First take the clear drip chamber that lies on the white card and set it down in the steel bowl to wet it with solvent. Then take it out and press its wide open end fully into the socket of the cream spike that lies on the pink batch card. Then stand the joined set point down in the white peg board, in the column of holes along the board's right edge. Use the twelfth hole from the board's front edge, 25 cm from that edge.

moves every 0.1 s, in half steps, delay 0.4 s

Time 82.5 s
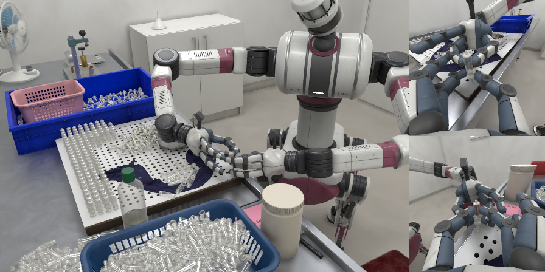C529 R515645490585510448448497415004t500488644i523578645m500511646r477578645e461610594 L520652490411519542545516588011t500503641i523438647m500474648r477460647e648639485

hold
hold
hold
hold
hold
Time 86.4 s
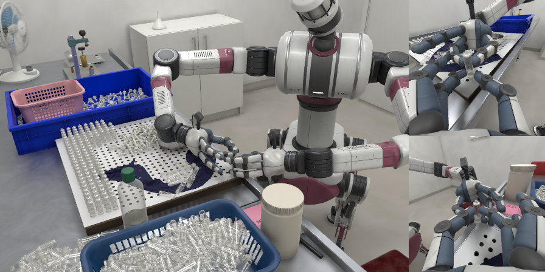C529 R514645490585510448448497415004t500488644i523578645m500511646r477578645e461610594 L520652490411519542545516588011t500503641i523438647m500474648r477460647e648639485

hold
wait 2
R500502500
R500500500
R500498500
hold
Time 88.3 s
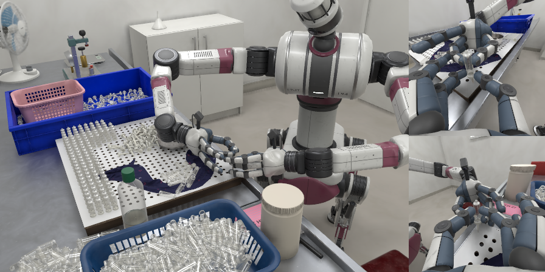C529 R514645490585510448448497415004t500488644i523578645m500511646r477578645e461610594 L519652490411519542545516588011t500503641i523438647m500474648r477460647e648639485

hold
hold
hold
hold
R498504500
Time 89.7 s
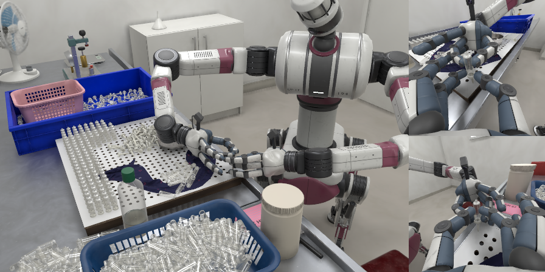C529 R514645490585510448448497415004t500488644i523578645m500511646r477578645e461610594 L519652490411519542545516588012t500503641i523438647m500474648r477460647e648639485

hold
R498512500
hold
R498514500
R498516498
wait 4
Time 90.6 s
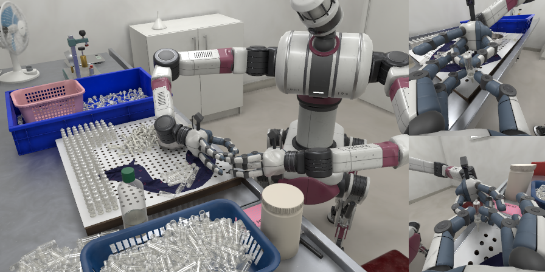C529 R514646490585509448448496415004t500488644i523578645m500511646r477578645e461611594 L519652491411519542545516588012t500503641i523438647m500474648r477460647e648639485

hold
R496512500
R496508500
R498506498
R498504498
R500502500 L500500500
R500500500 L500498500
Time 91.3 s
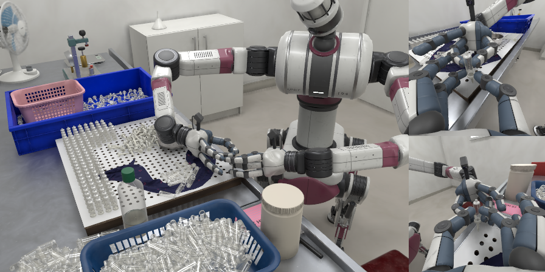C529 R514646490585509448448496415004t500488644i523578645m500511646r477578645e461611594 L519652491411519542545516588012t500503641i523438647m500474648r477460647e648639485

hold
hold
hold
hold
hold
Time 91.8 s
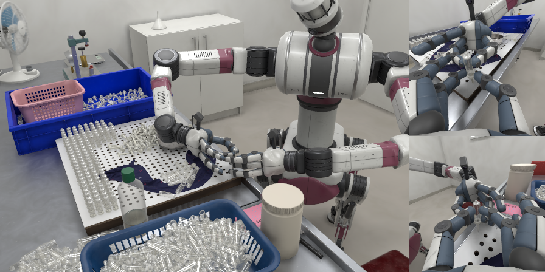C529 R514645490585510448448497415004t500488644i523578645m500511646r477578645e461610594 L519652490411519542545516588011t500503641i523438647m500474648r477460647e648639484

R500500500
R500498500
L500500500
R500498500
hold
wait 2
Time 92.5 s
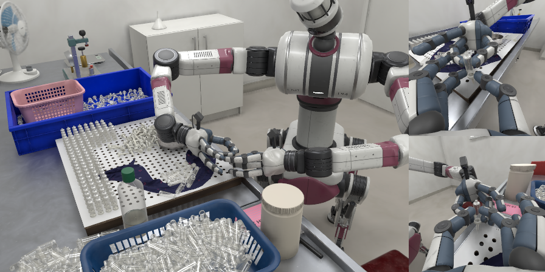C529 R514645490585510448448497415004t500488644i523578645m500511646r477578645e461610594 L519652490411519542545516588011t500503641i523438647m500474648r477460647e648639485

hold
hold
hold
R500502498t500522489m500468481r500499500
Rt500518491m500473485
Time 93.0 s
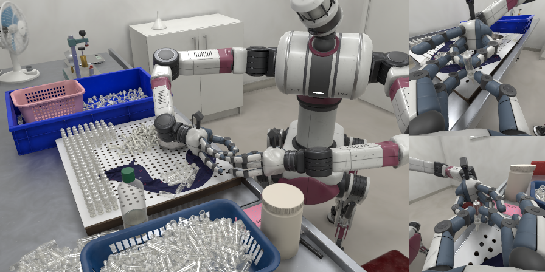C529 R514645490585510448448497415004t500488644i523578645m500511646r477578645e461610594 L519652490411519542545516588011t500503641i523438647m500474648r477460647e648639484

R500504500t500515493m500477489
Rt500513494m500480490
Rt500511495m500482492
Rt500510496m500484493
Rm500485493
Rt500509496
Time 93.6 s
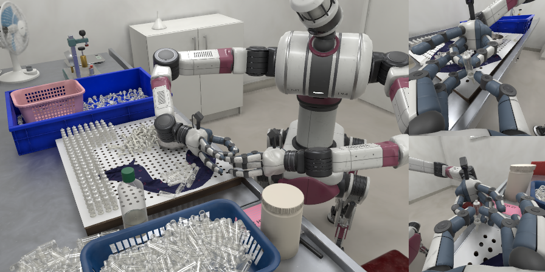C529 R514645490585510448448497415005t500488644i523578645m500511646r477577645e461610594 L519652490411519542545516588011t500503641i523438647m500474648r477460647e648639484

Rm500486494
Rm500487494
hold
Rt500504498m500493497
Rt500499500m500499500
Rt500499500m500501500
Rt500498500m500503500
Rt500497500m500504500
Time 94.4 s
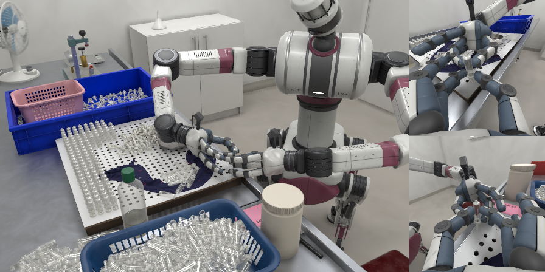C529 R514645490585510448448497415006t500487645i523578645m500511646r477577645e461610594 L519652490411519542545516588011t500503641i523438647m500474648r477460647e648639485

Rt500492500i500507497m500508500r500507497
Rt500492500i500513493r500516491
Ri500514492r500517491
Ri500513491r500515490
Ri500511493r500511492
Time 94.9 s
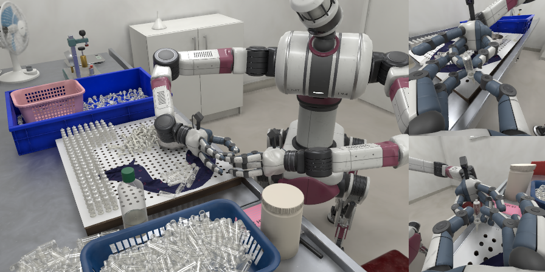C529 R514645490585510448448497415012t500485645i523578645m500514646r477577645e461610594 L519652490411519542545516588011t500503641i523438647m500475648r477460647e648639485

Ri500508494r500507494
Ri500506495r500504496
hold
hold
Rr500502498
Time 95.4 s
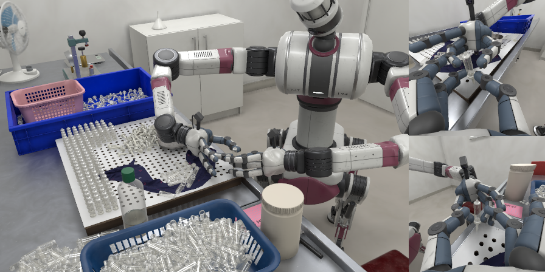C529 R514645490585510448448497415026t500477645i523596634m500521647r477598633e461610594 L519652490411519542545516588011t500503641i523438647m500475648r477460647e648639485

hold
Rr500505495
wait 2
R481494512
R462488522502500502500
R460482523511504509500
R474480515520508516500
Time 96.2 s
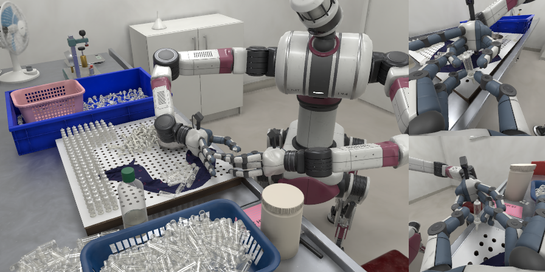C529 R514645490585510448448497415026t500477645i523602629m500521647r477598634e461610594 L519652490411519542545516588011t500503641i523438647m500475648r477460647e648639485

R485478508525510521500
R488478503527512523500
R492480499527512523500e502478516 L498498498
R494480499527510523500e503480506 L496494498498500498500
R494480497527510523500e502476502 L494494497496500498500
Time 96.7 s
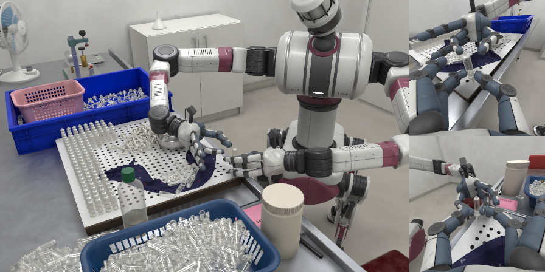C529 R507642494582519447446500416026t500477645i523602629m500521647r477598633e460607601 L519652490411519542545516588011t500503641i523438647m500475648r477460647e648639485

R496478498527512523500e505468491 L492494497494500499500
R498484498527512523500e505472487 L490502497494500497500
R496480496527512523500e508472481 L487498495492500497500
R496480498527512523500e507470475 L490500497492500497500
R496480496527512523500e507468471 L489498495494500499500
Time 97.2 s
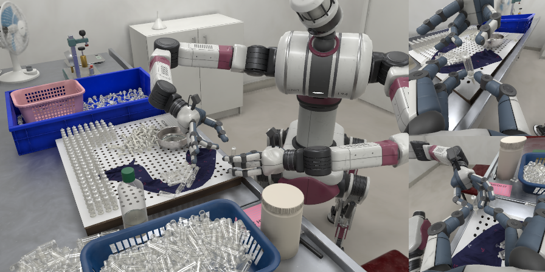C529 R505637494570547447437507423026t500477645i523602629m500521647r477598633e461601604 L518651490411520542545517587011t500503641i523438647m500475648r477460647e647637484

R498484496527512523500e510468465 L490500497494500499500
R498484496527512523500e511468458 L490500497494500499500
R502484496527512523500e513468458 L494500497
R504486496527510523500e517466454
R505488493527510523500e520468445
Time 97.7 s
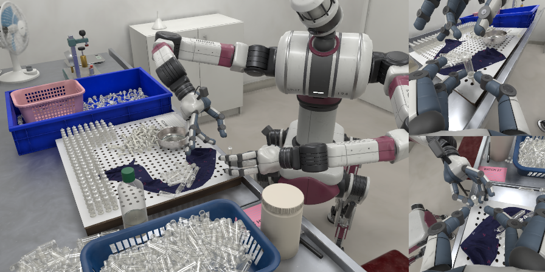C529 R503633494552572454427510432026t500477645i523602629m500521647r477598633e463593599 L516651489412524541546521586011t500503641i523438647m500475648r477460647e644634484

R507490491527512523500e522474441
R511494489527512523500e525476437
R517500488527512523500e527482433
R524504485527512523500e534480426
R528510483525510523500e540488423
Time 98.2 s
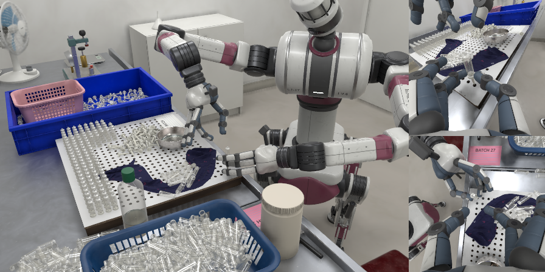C529 R503630493532590469419509442026t500477645i523602629m500521647r477598633e467585588 L514651489412526540546523586011t500503641i523438647m500475648r477460647e643633484

R528514481523510522500e540494425
R524522483522508520500e533506436
R517526490513506513500e520510460
R508534497
R500524498 L498500498
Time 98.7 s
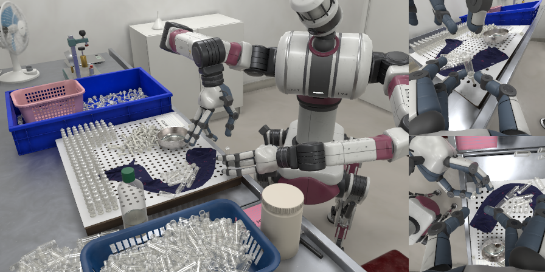C529 R507630490509599490412504453026t500477645i523602629m500521647r477598633e474580570 L514651489412526540546523586011t500503641i523438647m500475648r477460647e643633484

hold
hold
hold
L500502500
hold
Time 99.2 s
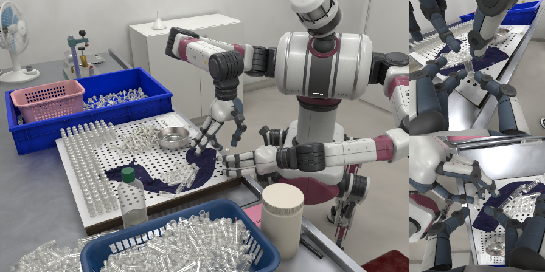C529 R511636488500600500409500458026t500477645i523602629m500521647r477598633e479582560 L514651488412526540546523586011t500503641i523438647m500475648r477460647e643633484

hold
hold
R500508500
R500516500
R500520500
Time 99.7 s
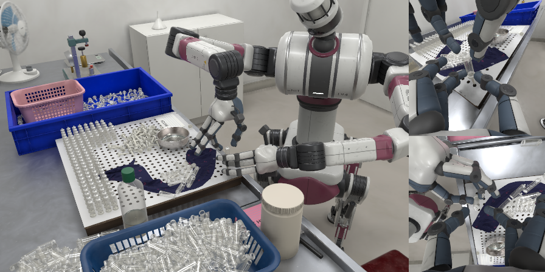C529 R511636488500600500409500458026t500477645i523602629m500521647r477598633e479582561 L514651489412526540546523586011t500503641i523438647m500475648r477460647e643633484

R500518500
R500512500
hold
hold
hold
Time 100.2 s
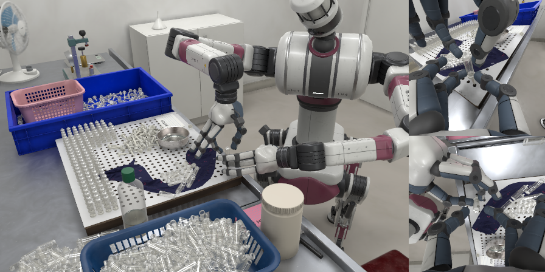C529 R511639488500600500409500458026t500477645i523602629m500521647r477598633e478583561 L514651489412526540546523586011t500503641i523438647m500475648r477460647e643633484

hold
Rt500505500m500495500
hold
Rt500505500m500495500
Rt500505500m500495500
Rt500505500m500495500
Rt500505500m500495500
Rt500501500m500499500
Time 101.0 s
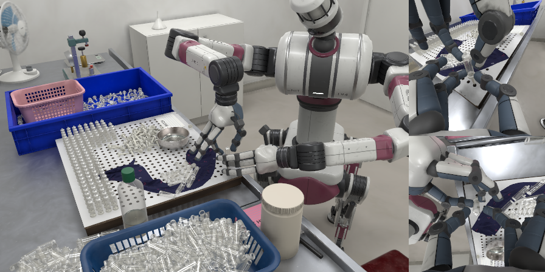C529 R511640488500600500409500458020t500480645i523602629m500518647r477598633e478583561 L514651489412526540546523586011t500503641i523438647m500475648r477460647e643633484

Rt500504498i500498502m500492497r500504497
Rt500506497i500495504m500489495r500499500
Rt500505498i500494505m500492497r500496503
Rt500506498i500494505m500492497r500494505
Ri500494505m500491497r500493505
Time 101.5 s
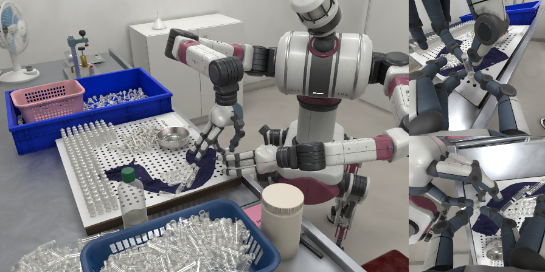C529 R511640488500600500409500458010t500485645i523602629m500513647r477598633e478583561 L514651489412526540546523586011t500503641i523438647m500475648r477460647e643633484

Ri500493505r500493505
Ri500493504m500490496r500494504
Rt500506498i500493504r500494504
Rt500507498i500493504m500489496
Ri500493504
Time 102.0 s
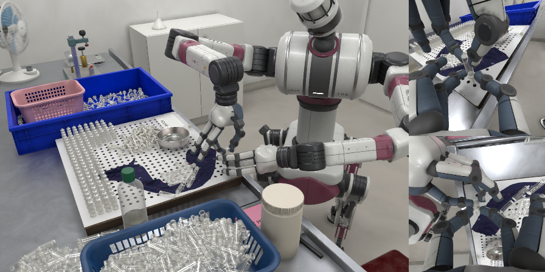C529 R511640488500600500409500458008t500486644i523595635m500512646r477594637e478583561 L514651489412526540546523586011t500503641i523438647m500475648r477460647e643633484

Rt500507497i500493504m500489495
Ri500494503m500488495
Rt500508497
hold
Rm500487495
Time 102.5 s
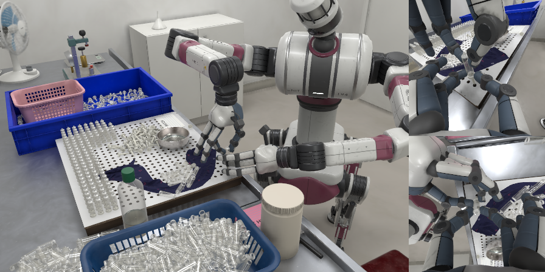C529 R511640488500600500409500458007t500486645i523584642m500511646r477585642e478583561 L514651489412526540546523586011t500503641i523438647m500475648r477460647e643633484

hold
Rt500509497m500486494
R500498500
R500496500t500509496
R500494500m500485493
R500492500
R500490500t500509496
R500492500t500510496m500484493 Lt500499500
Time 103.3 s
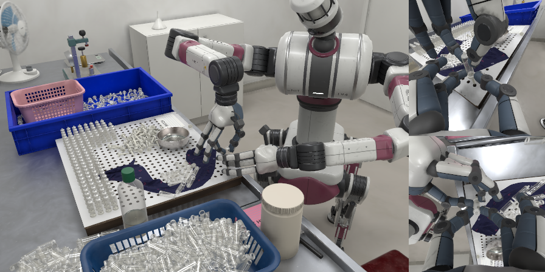C529 R511640488500600500409500458007t500486645i523578645m500511646r477585642e478583561 L514651489412526540546523586011t500503641i523438647m500475648r477460647e643633484

R500494500 Lm500504500
R500496500m500483492 Lm500505500
Lm500505500
Rt500511496
Rm500482492
